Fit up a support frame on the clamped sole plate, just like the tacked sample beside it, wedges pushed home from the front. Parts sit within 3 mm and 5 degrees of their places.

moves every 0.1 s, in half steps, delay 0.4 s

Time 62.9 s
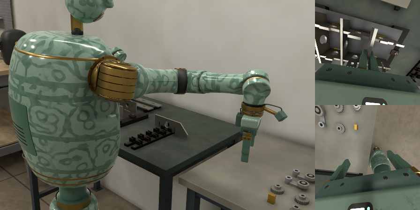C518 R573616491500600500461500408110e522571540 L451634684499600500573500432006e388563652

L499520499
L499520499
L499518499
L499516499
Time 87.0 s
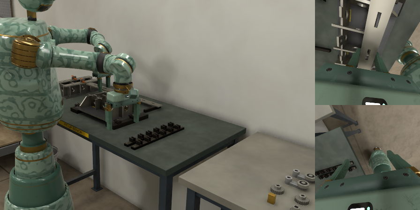C518 R472616540500600500425500434110e446571607 L432627682500600501432500427039e406563749

hold
hold
hold
hold
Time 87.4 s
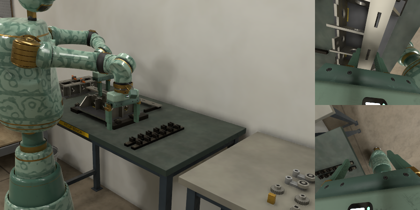C518 R472616541500600500425500434110e446571607 L432631682499600500432500427039e406565748

hold
L499498501
L497502500
L497506500
L499506499
L499508499
L499508499
L500508500
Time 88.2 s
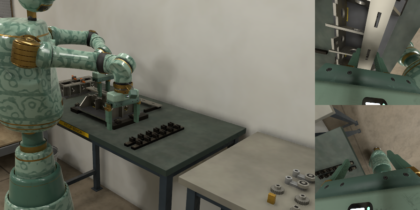C518 R472616541500600500425500434110e446571607 L432632682499600500432500427039e406566748

L500506500
L499508499
L499508499
L499508501
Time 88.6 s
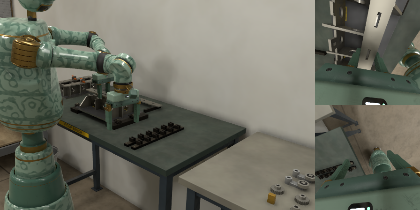C518 R472616540500600500425500434110e446571607 L432634682499600500432500427039e406567748

L499508501
L497508500
L499508499
L499508499
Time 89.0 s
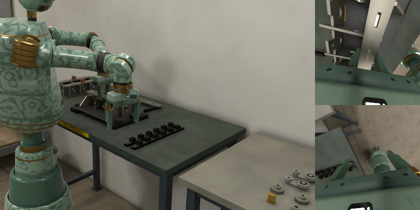C518 R472616540500600500425500434110e446571607 L432637682499600500432500427039e406568748

L499506499
L499506501
L499504501
hold
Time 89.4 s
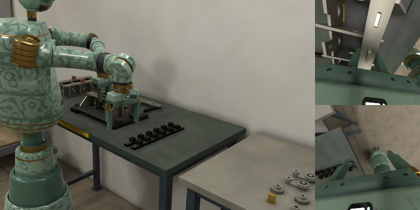C518 R472616540500600500425500434110e446571607 L432639682499600500432500427039e406570748

L499502499
hold
hold
L500496500
hold
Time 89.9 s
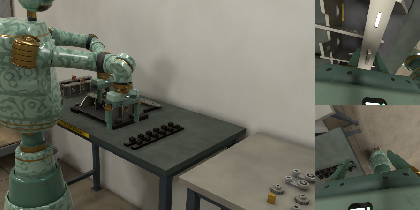C518 R472616540500600500425500434110e446571607 L432641682500600500432500427039e406571747

hold
hold
L499500499500500500516
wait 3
L499498501
L499484501
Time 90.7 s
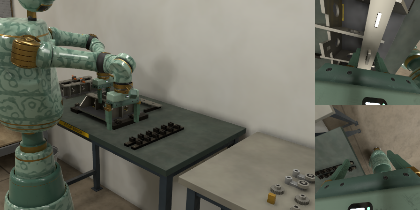C518 R472616540500600500425500434110e446571607 L432641682499600500432500427048e406571747

L499466501
L510446510
L524432525
L541444546
L558472566
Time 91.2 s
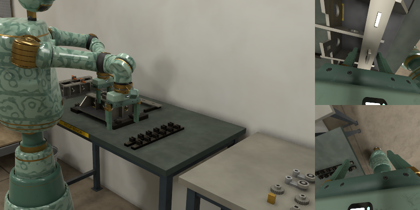C518 R472616540500600500425500434110e446571607 L432639682499600500432500427055e406570748

L570490576
L572496578
L572498578
L572500578
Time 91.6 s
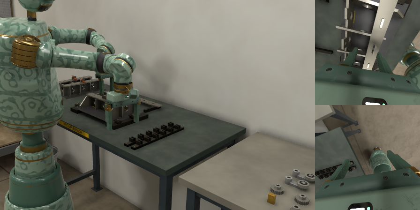C518 R472616540500600500425500434110e446571607 L437627687500600500432500427055e404562751

L572500578
L573500579
L573500579
L570500576
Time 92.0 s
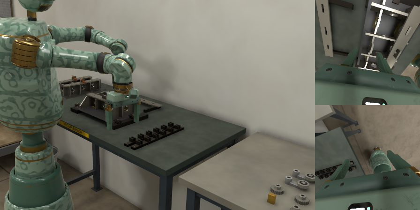C518 R472616540500600500425500434110e446571607 L453626704499600500432499427055e401560753

L568516574
L564540566
L546564548
L525578526
